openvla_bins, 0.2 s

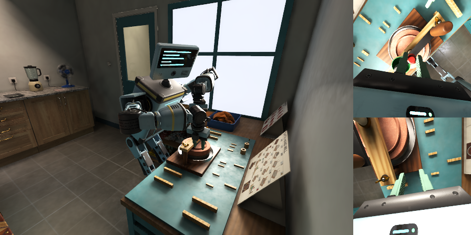R 123 157 882, 12 83 55, 85 20 -49, 36. L 132 33 1014, -3 99 10, -100 -3 4, 23. Base. Camera 651, 1 -94 -35

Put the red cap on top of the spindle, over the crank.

128 128 128 128 128 128 83 128 129 128 128 128 128 1 128 128 128
